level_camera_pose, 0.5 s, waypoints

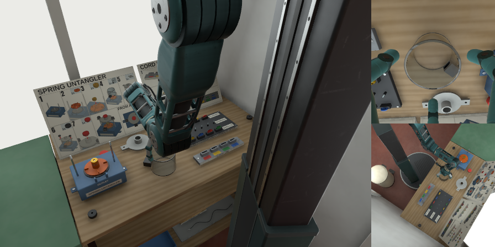R -91 653 717, 0 100 0, -100 0 5, 113, tips 0 -65 153, 56 32 153, -56 32 153. Base. Camera 759, 0 60 80, 100 0 0
R477663429500600500400500505113t500500500i500500500m500500500 B500500500

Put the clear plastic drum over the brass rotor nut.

R478672429500600500401500514113t500501500i499500500m501500500
